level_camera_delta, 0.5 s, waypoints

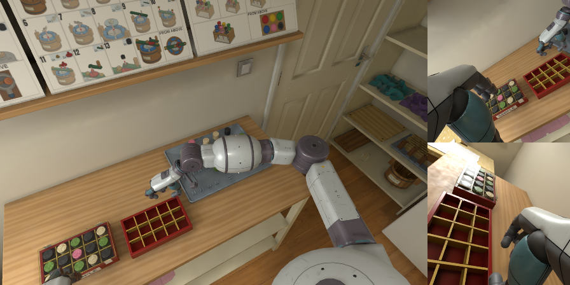R -194 942 523, -5 100 -2, -99 -6 -15, 32, tips 23 22 137, 24 94 137, 8 55 93. L -308 693 92, 1 100 1, 48 0 -88, 119, tips 21 14 152, 30 -130 154, 6 -130 154. Base. Camera 1024, 1 75 66, 100 -1 0

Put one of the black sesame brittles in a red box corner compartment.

R550500620501525499493t501507498i501493497m500499497 L501499500499501501500 B500500500
